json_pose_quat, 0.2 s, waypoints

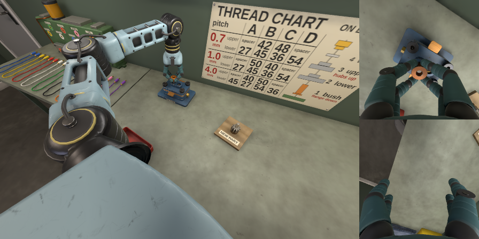R 374 -248 268, -1 0 -100, 66 75 -1, 112, tips 19 -66 131, 19 66 131, -19 66 131, -19 -66 131. L 471 490 107, 0 0 -100, 74 -67 0, 4, tips 19 10 130, 19 -10 130, -19 -9 129, -19 10 130. Base. Head 47 52. Camera 104 56 509, 42 44 -79, 73 -68 0
{"right": {"position": [0.374, -0.248, 0.268], "rotation": [0.004, -0.355, -0.935, 0.002], "gripper": 0.112, "thumb": [0.019, -0.066, 0.131], "index": [0.019, 0.066, 0.131], "middle": [-0.019, 0.066, 0.131], "ring": [-0.019, -0.066, 0.131]}, "left": {"position": [0.471, 0.490, 0.107], "rotation": [0.001, -0.915, -0.403, 0.001], "gripper": 0.004, "thumb": [0.019, 0.010, 0.130], "index": [0.019, -0.010, 0.130], "middle": [-0.019, -0.009, 0.129], "ring": [-0.019, 0.010, 0.130]}, "base": [0.000, 0.000, 0.000], "head": [0.816, 0.916]}

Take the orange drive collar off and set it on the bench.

{"left": {"position": [0.471, 0.490, 0.127], "gripper": 0.000, "thumb": [0.019, 0.002, 0.126], "index": [0.019, 0.005, 0.123], "middle": [-0.019, 0.005, 0.122], "ring": [-0.019, -0.005, 0.123]}}
